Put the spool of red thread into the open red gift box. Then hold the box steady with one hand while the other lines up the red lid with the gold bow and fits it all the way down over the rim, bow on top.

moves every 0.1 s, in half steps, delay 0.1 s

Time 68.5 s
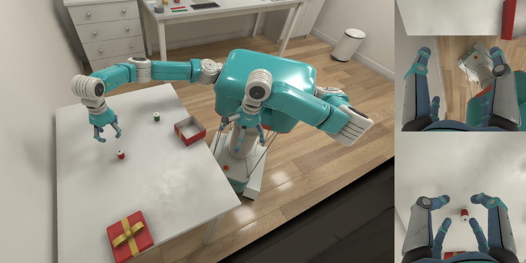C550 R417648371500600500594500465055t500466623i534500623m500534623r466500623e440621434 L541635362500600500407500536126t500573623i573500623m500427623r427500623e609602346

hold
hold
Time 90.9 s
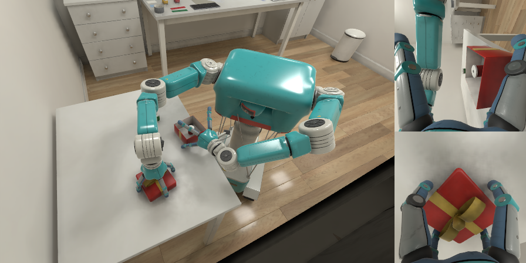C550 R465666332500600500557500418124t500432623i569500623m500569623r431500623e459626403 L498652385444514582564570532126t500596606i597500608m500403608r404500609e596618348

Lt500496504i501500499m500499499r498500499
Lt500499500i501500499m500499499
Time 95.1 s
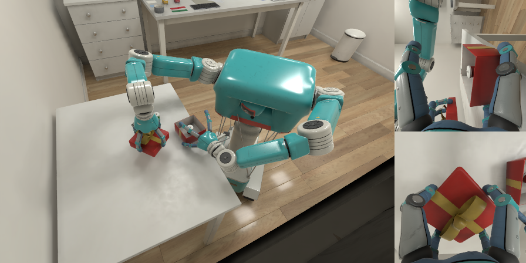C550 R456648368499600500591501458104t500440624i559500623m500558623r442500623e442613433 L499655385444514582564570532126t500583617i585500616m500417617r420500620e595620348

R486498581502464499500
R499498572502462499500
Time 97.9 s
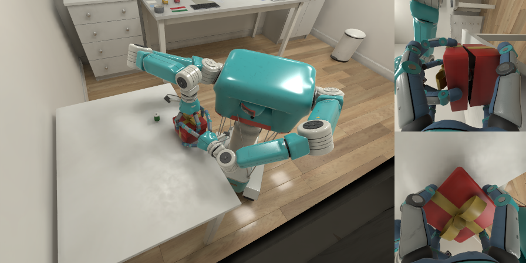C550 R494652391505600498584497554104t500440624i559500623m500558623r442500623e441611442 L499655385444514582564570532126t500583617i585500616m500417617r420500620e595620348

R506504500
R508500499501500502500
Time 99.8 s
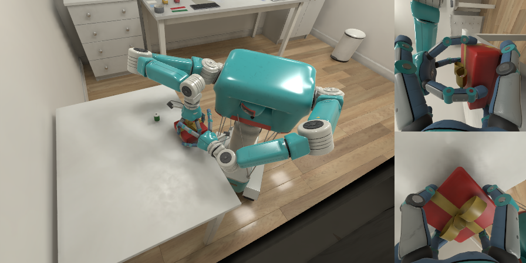C550 R495660391500600499584500554104t500440624i559500623m500558624r442500623e441614438 L499655385444514582564570532126t500586615i595500609m500407610r419500620e595620348

Ri480498501m501480501r520498501 Lt500501499i503500497m500498498
Ri480498501m501480501r520498501 Lt500502499
Rt500508501i485499501m501485501r515499501 Lt500502497i494500504m500504503r493500494
R500502500t500503501i495500501m500495501r505500501 Lt500510491i503500498m500495496r480500483
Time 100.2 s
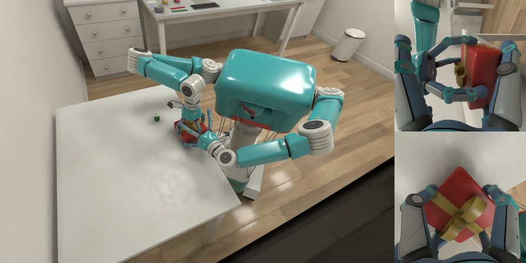C550 R495660391500600499584501554104t500440624i559500623m500558624r441500623e441614438 L499655385444514582564570532126t500587615i596500608m500407610r419500620e595620348

R500500500t500499500i501500500m500501500r499500500 Lt500510491i504500497m500494496r479500483
Rt500498500i502500500m500502500r498500500 Lr487500489
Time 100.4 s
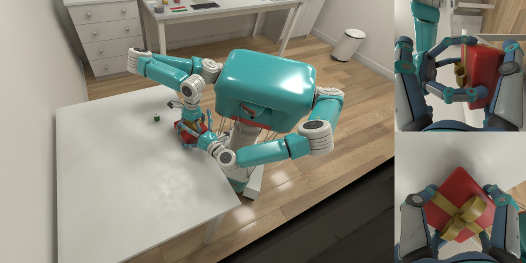C550 R495660391500600499584500554105t500440624i559500623m500559624r441500623e441614438 L499655385444514582564570532126t500590612i594500610m500407610r413500615e595620348

Rt500497500i503500500m500503500r497500500 L501500497r489500490
R501498502t500496500i504500500m500504500r496500500 L508498488r489500490
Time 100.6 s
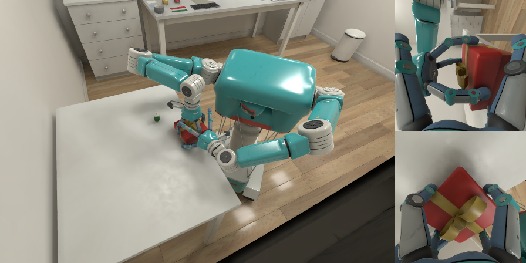C550 R495661391500600499584500554108t500438624i561500623m500560624r440500623e441614438 L499654385444513582564570532126t500597606i598500607m500401606r408500611e595620348

R501492502t500494500i506500500m500506500r494500500 L514490477r488500489
R500478500t500496500r495500500 L519484473r489500490
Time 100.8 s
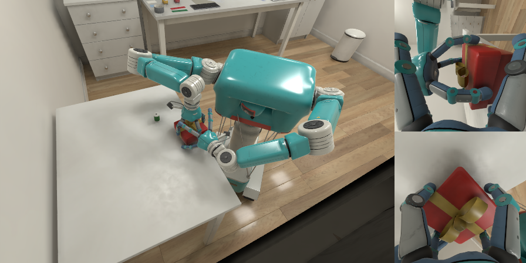C550 R495661391500600500584500554113t500436624i563500623m500562624r438500623e441614438 L499654384444513582563570532126t500597606i598500606m500401606r406500609e596620348

R500460500m500503500 L520480470r493500492
R501440502 L521472468r499500499
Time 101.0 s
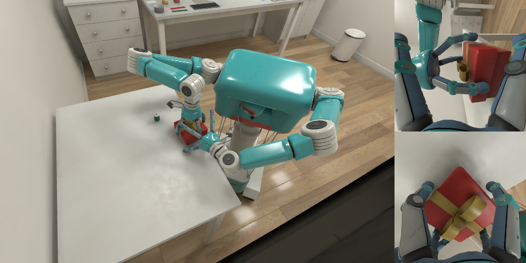C550 R495659391501600499584500554120t500432624i567500623m500566624r434500623e441613438 L501653381444514582564570532126t500597606i598500606m500401606r398500603e598618347

R501426502m500501500 L525466466r504500504
R500420500501500502500 L521468468r505500505
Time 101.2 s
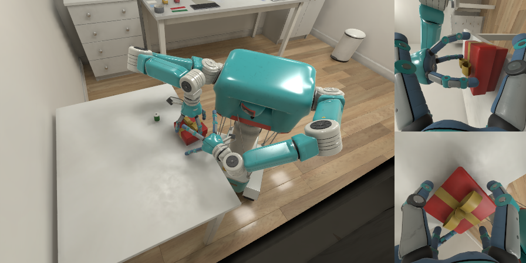C550 R495653391501600499584500554122t500432623i568500623m500567624r433500623e442611438 L503650378444514582564570532126t500597606i598500606m500401606r396500601e600617346

R500424500e512468497 L518474475
R501440502e510474498 L510484487
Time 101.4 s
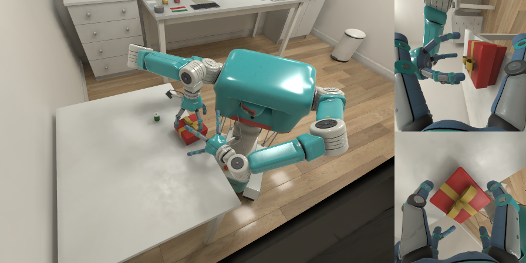C550 R495645391500600499584500554122t500432623i568500623m500568623r433500623e443609438 L506647374444514582564570532126t500597606i598500606m500401606r400500605e602615345

R501458502
R500478500
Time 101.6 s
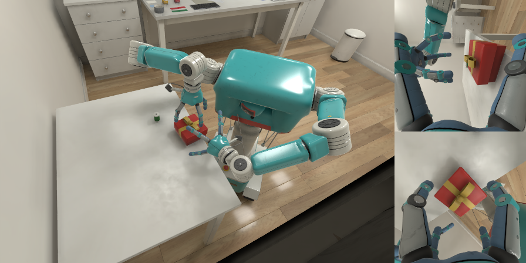C550 R495638391500600500584500554122t500432623i568500623m500568623r433500623e444605438 L507645372444514582564570532126t500597606i598500606m500401606r402500606e604614344

R500490500
hold
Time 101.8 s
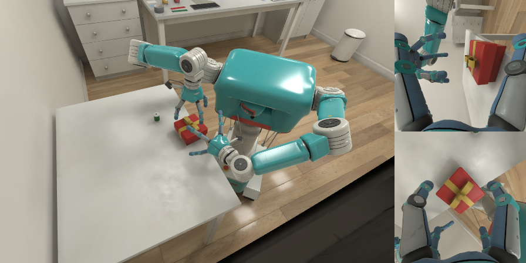C550 R495636391500600500584500554122t500432623i568500623m500568623r433500623e444605437 L507645372444514582564570532126t500597606i598500606m500401606r402500606e604614344

hold
hold
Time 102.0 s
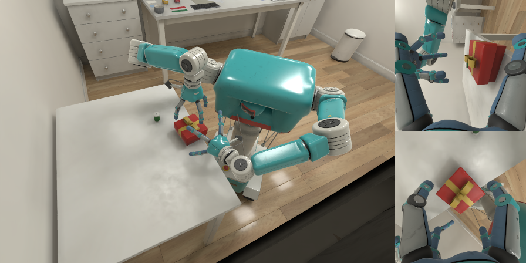C550 R495636391500600500584500554122t500432623i568500623m500568623r433500623e444605437 L507645372444514582564570532126t500597606i598500606m500401606r402500606e604614344

hold
hold
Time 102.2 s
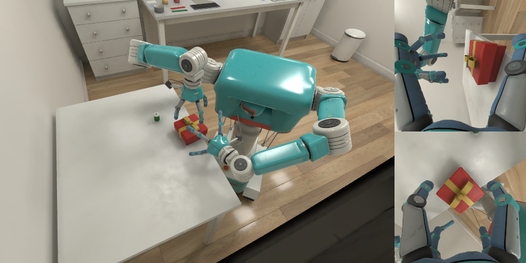C550 R495636391500600500584500554122t500432623i568500623m500568623r433500623e444605437 L507645372444514582564570532126t500597606i598500606m500401606r402500606e604614344

hold
hold
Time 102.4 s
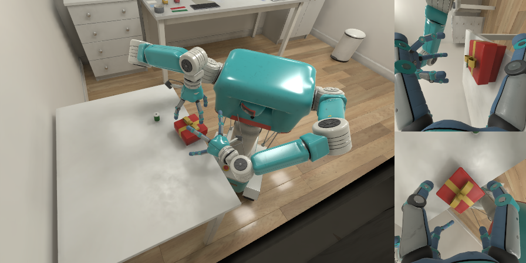C550 R495636391500600500584500554122t500432623i568500623m500568623r433500623e444605437 L507645372444514582564570532126t500597606i598500606m500401606r402500606e604614344

hold
hold
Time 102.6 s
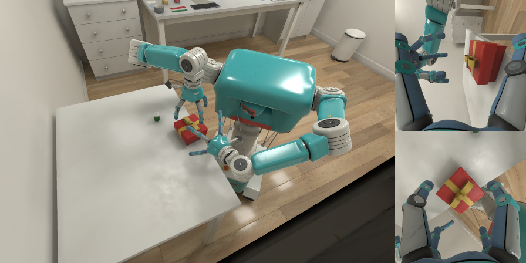C550 R495636391500600500584500554122t500432623i568500623m500568623r433500623e444605437 L507645372444514582564570532126t500597606i598500606m500401606r402500606e604614344

done
